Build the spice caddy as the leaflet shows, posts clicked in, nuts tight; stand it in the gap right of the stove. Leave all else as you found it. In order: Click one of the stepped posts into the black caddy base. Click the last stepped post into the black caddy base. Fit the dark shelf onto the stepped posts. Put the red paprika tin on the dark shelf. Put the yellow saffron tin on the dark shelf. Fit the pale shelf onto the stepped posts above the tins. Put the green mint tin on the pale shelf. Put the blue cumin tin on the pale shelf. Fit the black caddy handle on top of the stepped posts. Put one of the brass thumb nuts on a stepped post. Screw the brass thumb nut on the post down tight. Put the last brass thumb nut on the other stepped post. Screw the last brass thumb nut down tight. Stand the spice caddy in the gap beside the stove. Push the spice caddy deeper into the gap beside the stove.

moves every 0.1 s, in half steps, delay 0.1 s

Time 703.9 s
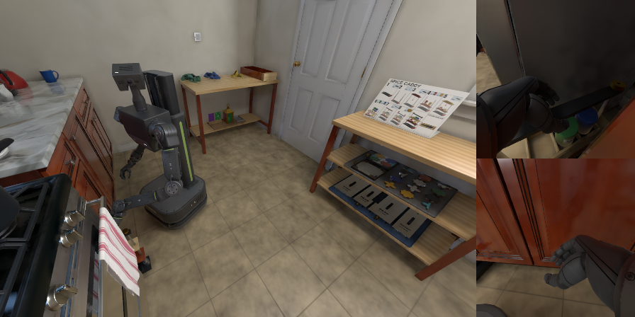C537 R278744511525571434407500464024t513521604i518558606m503558605r489558603l477560591e328661582 L325726369439574472458500591035t513486604i517437605m503438605r489437602l478432593e412682427

L558444532501522496500t500496500i500505500m500504500r500505500l499493498
L572440538504528497500t500496500i500505500m500505500r500505500e610446478
L585438545508536497500t500496500i500505500m500505500r500505500e629422473
L596444551510542497500t500496500i500505500m500505500r500505500e639398472
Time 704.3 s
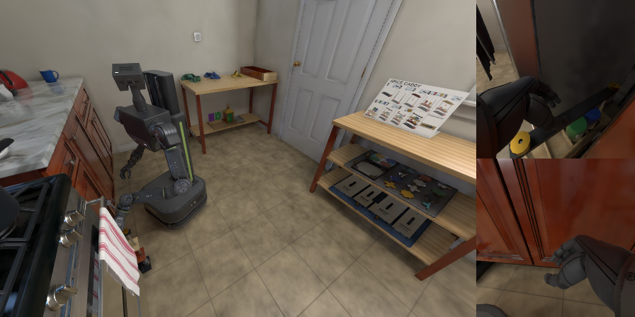C537 R278744511525571434407500464024t513521604i518558606m503558605r489558603l477560591e328661582 L335716374438576479469501595025t513481604i517443605m503443605r490443602l478428593e427677425

L598456555510546499500t500496500i500505500m500505500r500505500e634382475
L592474552510546501500t500496500i500506500m500505500r500505500
L583492547510544501500t500496500m500504500r500505500
L569510539506538503500t500496500r500503500
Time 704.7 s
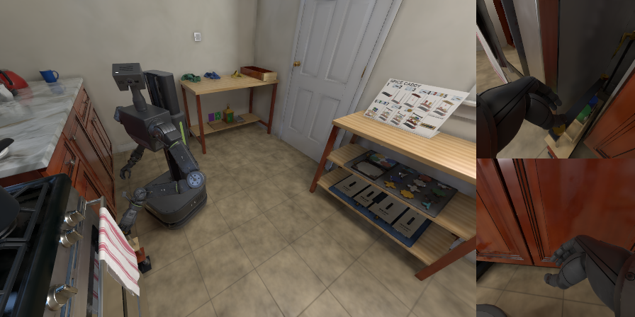C537 R278744511525571434407500464024t513521604i518558606m503558605r489558603l477560591e328661582 L350709384436577499493496600014t513477605i517449606m503450605r490449602l477428592e449660421

L558522534504532503500t499496500
L547532528499528504500t499496500
L541540526495526505500t500499500i500501500
L537556525491526507500t501491497i500505498m500503499
